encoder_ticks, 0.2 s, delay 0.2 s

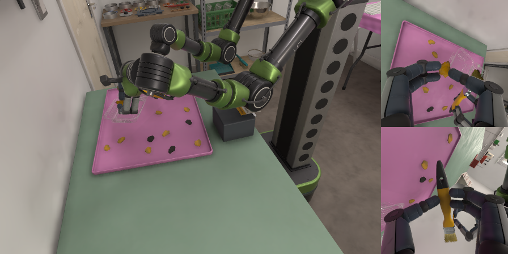R joints -26 31 93 10 -90 -75, 628 177 960, 14 89 -44, -51 45 74, 15, tips 0 -16 128, 12 16 130, -12 16 130. L joints 18 43 82 71 -97 102, 742 261 1014, 44 -37 -81, 7 -89 45, 12, tips 0 15 129, 12 -14 131, -12 -14 131. Torso joints 508. Base. Camera 663 900 1411, -14 -75 -64, -97 25 -7
1757,2404,3110,2157,1024,1195,15,0,-16,128,12,16,130,-12,16,130,2257,2536,2983,2852,948,3204,12,0,15,129,12,-14,131,-12,-14,131,508,0,0,2048

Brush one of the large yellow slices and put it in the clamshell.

1845,2407,3248,2179,866,1359,0,0,-5,122,12,6,125,-12,6,125,2068,2561,2914,2567,990,3391,0,0,10,126,12,-10,128,-12,-10,129,508,0,0,2048
